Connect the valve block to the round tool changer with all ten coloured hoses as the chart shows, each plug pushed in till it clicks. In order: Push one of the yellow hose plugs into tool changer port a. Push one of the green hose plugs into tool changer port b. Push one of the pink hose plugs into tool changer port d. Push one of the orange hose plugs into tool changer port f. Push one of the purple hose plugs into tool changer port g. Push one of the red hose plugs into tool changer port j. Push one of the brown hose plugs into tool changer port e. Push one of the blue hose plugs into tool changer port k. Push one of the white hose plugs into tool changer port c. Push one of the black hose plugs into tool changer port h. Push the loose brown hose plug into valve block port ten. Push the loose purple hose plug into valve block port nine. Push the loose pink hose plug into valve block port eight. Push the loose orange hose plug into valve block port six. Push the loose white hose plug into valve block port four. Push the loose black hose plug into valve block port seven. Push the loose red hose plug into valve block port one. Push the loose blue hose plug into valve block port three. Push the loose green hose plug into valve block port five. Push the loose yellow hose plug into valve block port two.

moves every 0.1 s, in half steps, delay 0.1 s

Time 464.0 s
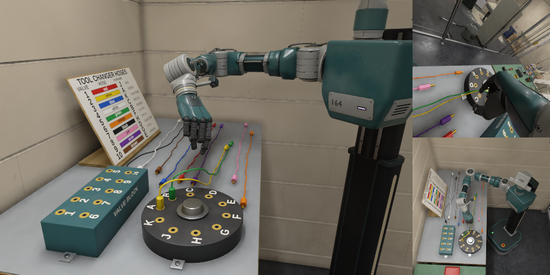C519 R495569425491599488551495414017t515524625i515570625m506543574r490540566l479539560e513523525

R542506527488474523500
R542508527488474523500
R542512527486474522500
R540514526484472521500
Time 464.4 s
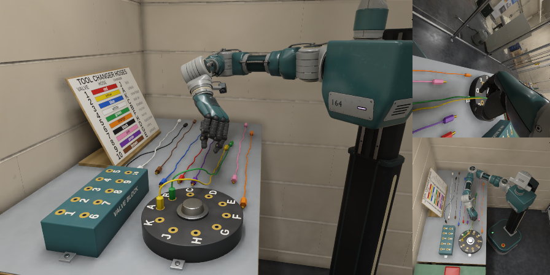C519 R504571431475594475570499428017t515524625i515570625m506543574r490540566l479539560e522524537

R539516525483474518500
R537516525483474518500
R535518524482474517500
R532520520480474516500
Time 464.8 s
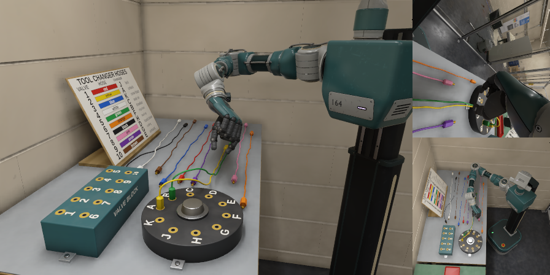C519 R511574436469586460581502442017t515524625i515570625m506543574r490540566l479539560e528524544

R528522520480474516500
R526524519478472515500
R524526518476472514500
R521528516477474513500
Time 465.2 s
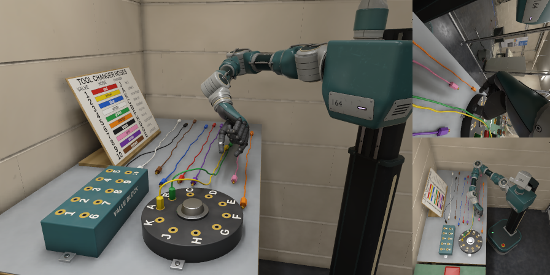C519 R517578440469575441591505459017t515524625i515570625m506543574r490540566l479539560e536524550

R516530513477476513500
R513532509478476511500
R511532506485482508500
R510530503491488504500
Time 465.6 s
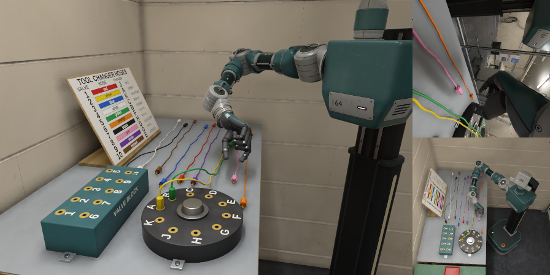C519 R520585443476561424597508475017t515524625i515570625m506543574r490540566l479539560e539524552

R506520501
hold
hold
hold
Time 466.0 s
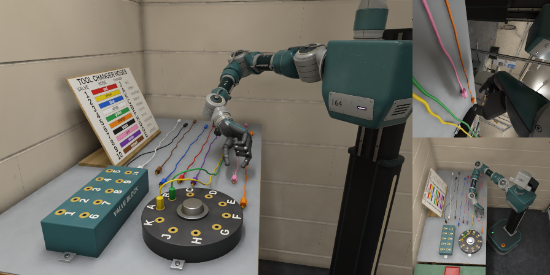C519 R521589443479557421598508480017t515524625i515570625m506543574r490540566l479539560e538525551

hold
R503514499499502502500
R503528499
R503536499
R502538501
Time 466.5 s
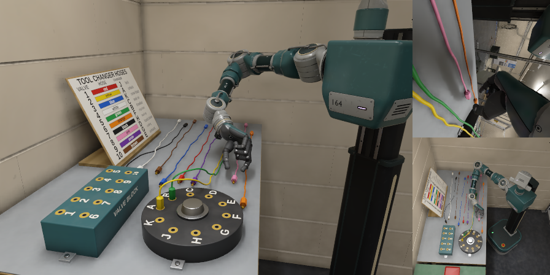C519 R521593443478557421597509479017t515524625i515570625m506543574r490540566l479539560e538526551

R503536499
R503532499
R503520499
hold
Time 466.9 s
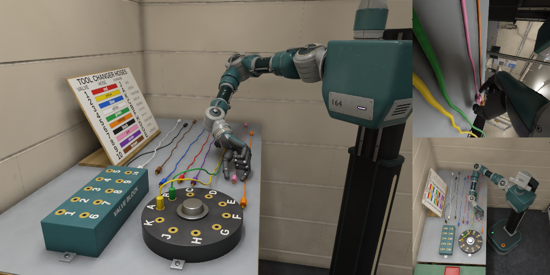C519 R521600443478556420597509479017t515524625i515570625m506543574r490540566l479539560e535529549

hold
Rt500504500i501498501
Rt500506500i501496501
Ri501495500
Rt500505500i501493500
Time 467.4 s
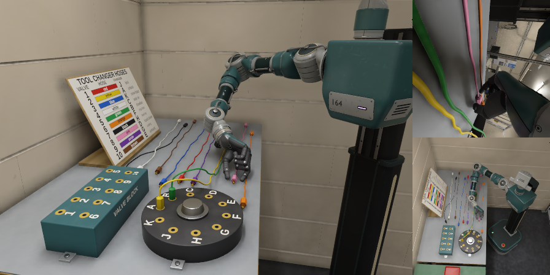C519 R522600443478556420597509479012t515528625i515568626m506543574r490540566l479539560e535529549

Rt500505500i501492500
Rt500505500
Rt500505500i502490499
Rt500505500i502488499
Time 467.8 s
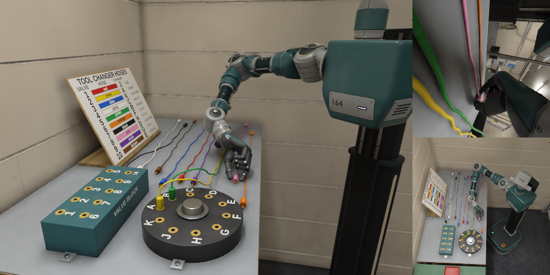C519 R522600443478556420598508479006t515533625i515566627m506543574r490540566l479539560e535529549

Rt499501499i501491498
Rt501511496i503484495m500500499r500500499l500501499
Rt502522491i505474489m500500497r500500497l501500497
Rt503530487i506468485l501500497
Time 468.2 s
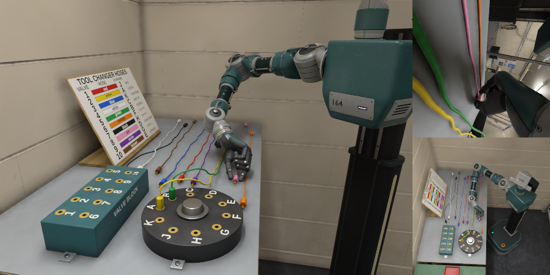C519 R522600443478556420598508479003t515534625i515562627m506543574r490540566l479539559e535529549

Rt503528487m500500497r500500497l501500497
Rm500500497r500500497l501500497
R497502501502502501500t503527488m500500497r500500497
R491484500504504500500m500500497r500500497l500500498
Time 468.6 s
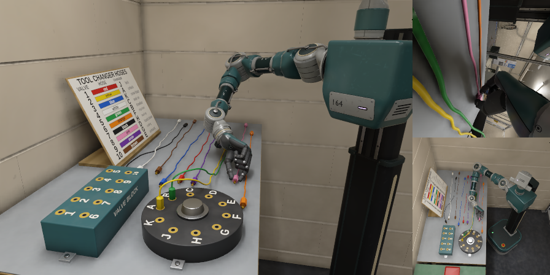C519 R522600443478556420597508479000t516537624i515561626m506544569r490540561l480539555e535529549

R485464499507506499500
R484452491515510497500t501524489i504473488m500500497r500501497l500501498
R486450488523516495500t500516494i503481493m500500497
R486452483525522491500t499513496i501485495m500500497l500501498
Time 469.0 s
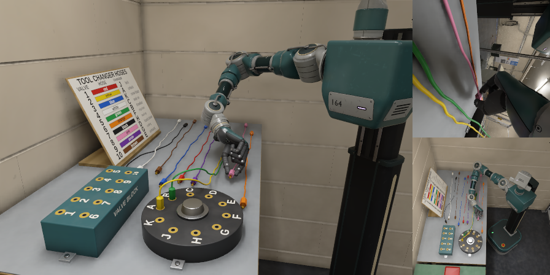C519 R518594443475561425596508475001t517536624i517561626m506544567r490540559l479539553e536527550

R484454480526524489500m500501498r499501498l500501499
R484454475527522488500m500501498
R486456472527522488500t500514495r500501499l500501499e466492475
R487460470526524487500
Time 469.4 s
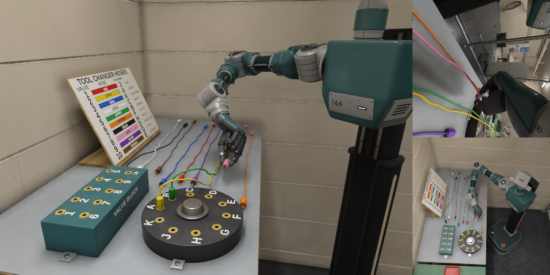C519 R514585439470576443592507461002t517535625i515561626m506544563r490541556l479541551e533526547

R486460467525524484500r500502499
R487464466525524484500
R487466466525522484500
R486468463523522483500
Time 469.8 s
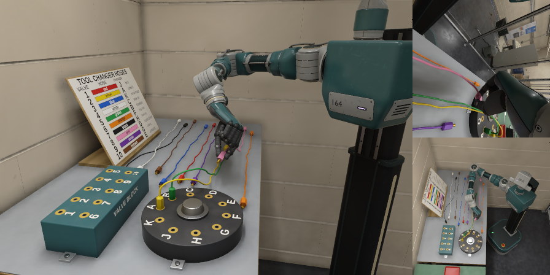C519 R510576432472590467583506445002t517535624i515561626m506545563r490543556l478541551e521524536

R487470461521524482500
R488474459522524480500
R488476459520522479500
R488480459519522478500
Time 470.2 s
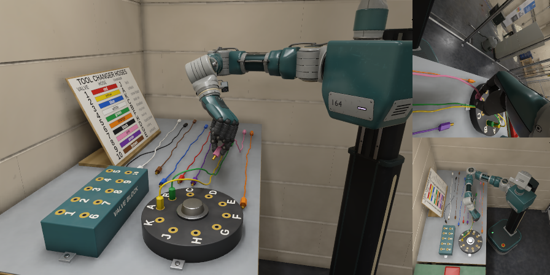C519 R508571426480597484575505434002t517535624i515561626m506545563r490543556l478541551e514522526

R490484460518522480500
R490486460518522480500
R490490460517522477500
R489494462515522476500
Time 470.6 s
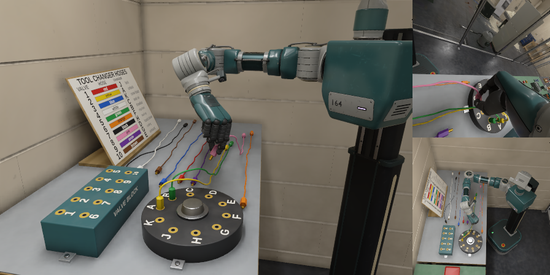C519 R505567417497600502562503421002t517535624i515561626m506545563r490543556l478541551e506520510

R490498465515522476500
R491504466513522475500
R491508466512524474500
R491512470512524474500
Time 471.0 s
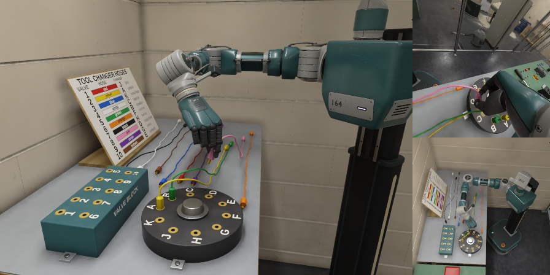C519 R503567410515598510550501413002t517535624i515561626m506545563r490543556l478541551e504520503

R492514473512522474500
R495520477509522475500
R494526478507522474500
R495532484505522473500
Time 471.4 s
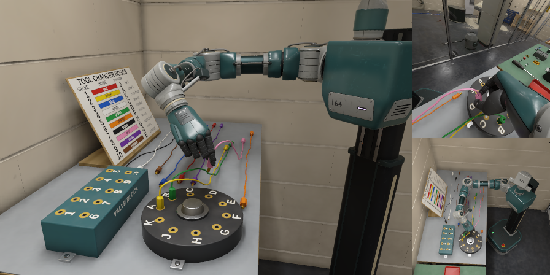C519 R502570404537592514534500406002t517535624i515561626m506545563r490543556l478541551e502524496

R496536486506520476500
R499542490504514484500
R501542494502508492500
R502526496
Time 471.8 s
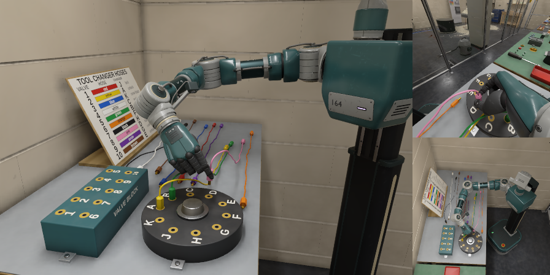C519 R501579401554583511520499402002t517535624i515561626m506545563r490543556l478541551e502531492

R503508499i503484495
R503500499500500500500
hold
hold
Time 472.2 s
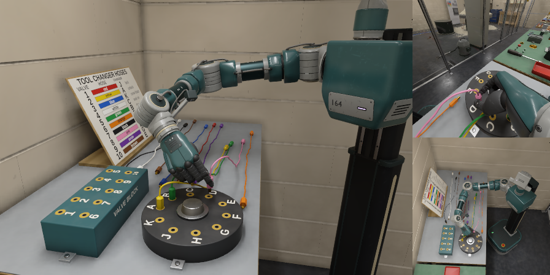C519 R501581401555583510519499402002t517535624i516560626m506545563r490543556l478541551e503532492

hold
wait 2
R500502500
R498504499
R499506497
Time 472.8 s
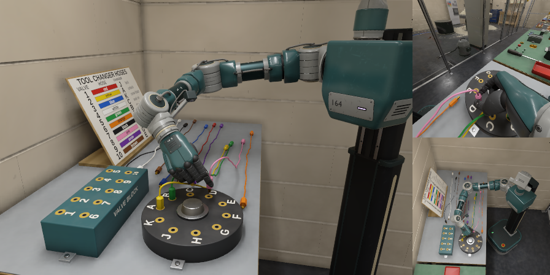C519 R500582401555583510519499402002t517535624i516560626m506545563r490543556l478541551e503532492

R503508499
R503508499
R503510499
R503512499
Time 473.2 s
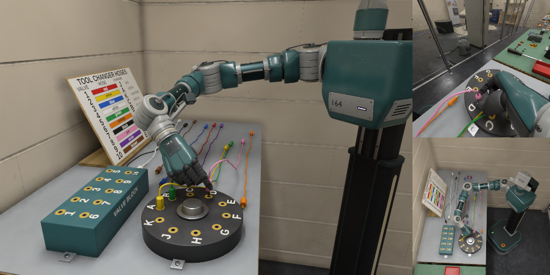C519 R500583401555583510519499402002t517535624i516560626m506545563r490543556l478541551e503533491

R503512499
R503506499
Rt500515495i502483494
Rt500518493i503480492
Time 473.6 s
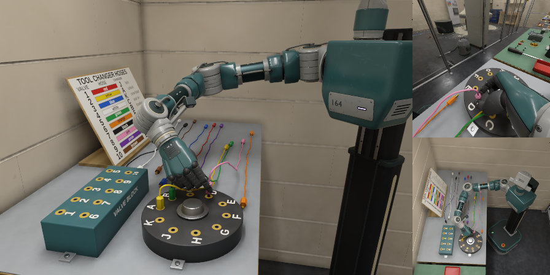C519 R500585401555583510519499402002t517535624i516560626m506545563r490543556l478541551e503534491

Rt501521492i504477491
R502502501498500499500t501527489i505472487
R504506502492500498500t502533485i501467482
R504514502486500497500t504534483i497467481
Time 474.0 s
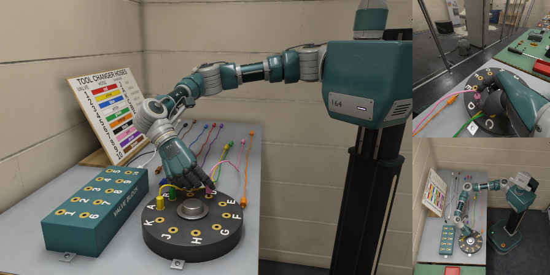C519 R500585401556582508519497402001t514535624i519558626m506545563r490543556l478541551e503535492

R501522503483500498500t505535483i504466481
R500524504481502497500
R500528504488502498500
R501530503
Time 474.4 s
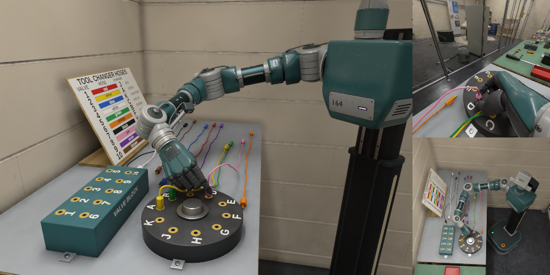C519 R500587401558581498519484403001t518535624i516558626m506545563r490543556l478541550e504539494

R503532504
R501526503
hold
R503526504
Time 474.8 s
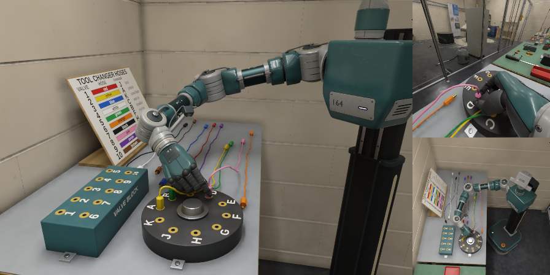C519 R500589401558581497519483403001t521536624i516559626m506545563r490543556l478541550e504540494

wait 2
R502512501502500501500t499533484
R503502499500500500500t498525490i505474488m500500502r500499502l500499501
R503500499t496507497i501492496m500499507r500498506l501499505
R500498500t495499500i500500499m500499510r500499506l501497506
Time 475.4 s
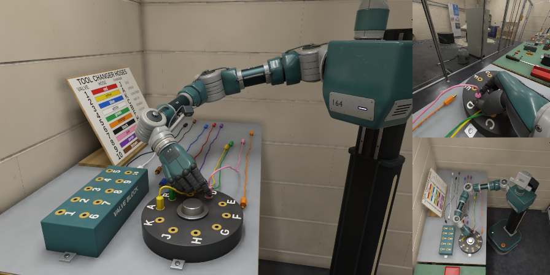C519 R500588401558581497519483403001t520536624i516558626m506545563r490543556l478541551e504540494

R490478501t494492500i499507500r500498508l500499507
R478456502499500502500t494487500i499512500m500500505r500499505l500499506
R480446503499494511500i500511500r500499503
R493450505497486521500t500495500i500505500r500500501l500500503
